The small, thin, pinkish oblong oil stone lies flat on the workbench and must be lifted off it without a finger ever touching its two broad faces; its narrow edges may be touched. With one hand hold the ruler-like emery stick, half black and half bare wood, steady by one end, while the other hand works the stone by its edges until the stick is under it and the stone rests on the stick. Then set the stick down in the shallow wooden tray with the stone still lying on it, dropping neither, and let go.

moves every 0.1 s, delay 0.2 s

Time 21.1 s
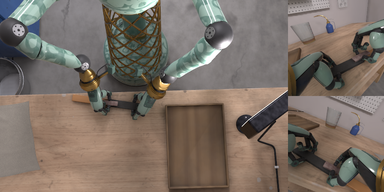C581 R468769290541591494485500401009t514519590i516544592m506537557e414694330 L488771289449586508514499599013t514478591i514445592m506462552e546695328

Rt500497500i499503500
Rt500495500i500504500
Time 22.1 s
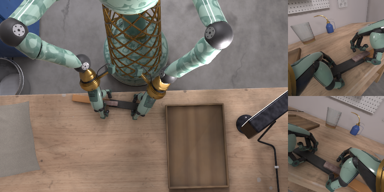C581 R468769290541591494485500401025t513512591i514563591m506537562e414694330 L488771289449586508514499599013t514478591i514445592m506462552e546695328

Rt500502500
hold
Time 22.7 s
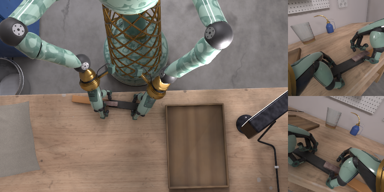C581 R468768290541591494485500401022t514516591i514563591m506537562e414693330 L488771289449586508514499599013t514478591i514445592m506462552e546695328

R501482502t500499500e502486505
R500482501e502486506
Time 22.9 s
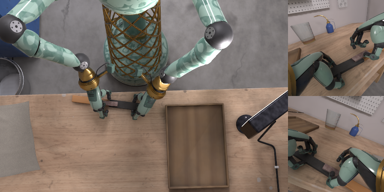C581 R468765290541591494485500401020t514517590i514563591m506537562e413692331 L488771289449586508514499599013t514478591i514445592m506462552e546695328

R500487501e502490505
R501494502e503496501
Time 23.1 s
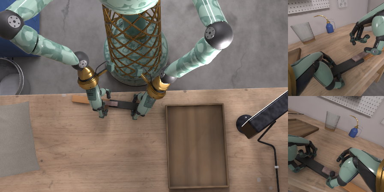C581 R468761290541591494485500401021t514516590i514563591m506537562e413688332 L488771289449586508514499599013t514478591i514445592m506462552e546695328

Re502499499
hold
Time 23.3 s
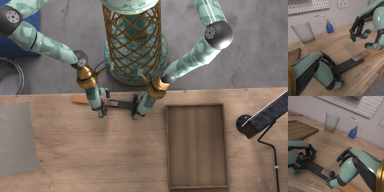C581 R468758290541591494485500401021t514516590i514563591m506537562e413686334 L488771289449586508514499599013t514478591i514445592m506462552e546695328

hold
R497491499497502502500 L500500502500500504500
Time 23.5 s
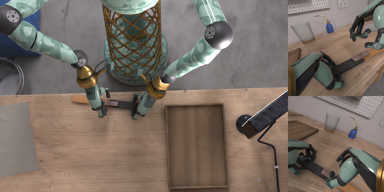C581 R468758290541591494485500401021t514516590i514563591m506537562e413685334 L488771289449586508514499599013t514478591i514445592m506462552e546695328

R493482497494504503500 L500499501501500507500
R491475495492506504500 L501498501501500509500
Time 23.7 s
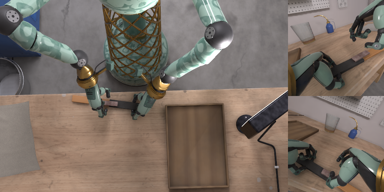C581 R468758290541591493485499401021t514516590i514563591m506537562e413685334 L488771289448585508514500599013t514478591i514445592m506462552e546695328

R490471494491507505500 L502498502501500508500t500494498i502508497
R488467494489508505500 L502495502501500505500t500493498i502509496
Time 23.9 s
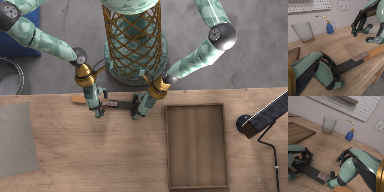C581 R466753289538592487482494402021t514516590i514563591m506537562e413683336 L487771289443582509514500599013t514478591i514445592m506462552e550697328

R487464494488509506500e501485513 L501490501500500502500t500493497
R487465494489509505500 L500486501
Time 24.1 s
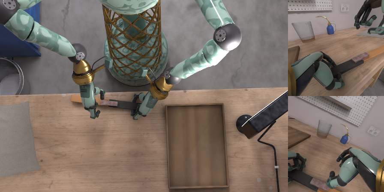C581 R463746287534592478477486404021t514516590i514563591m506537562e414679339 L488770290439579509514500599013t514478591i515445592m506462552e553700329

R488468495490508505500 L500485501
R490473496491506504500 L500485501
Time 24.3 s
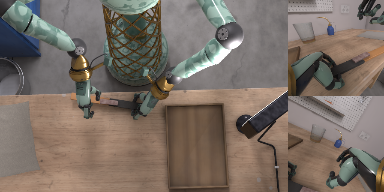C581 R460738285528590468471476407021t514516590i514563591m506537562e413675342 L488768289438578509514500599013t514478591i515445592m506462552e554699329

R492479497493505503500 L500485501
R496488499496503502500 L500487501
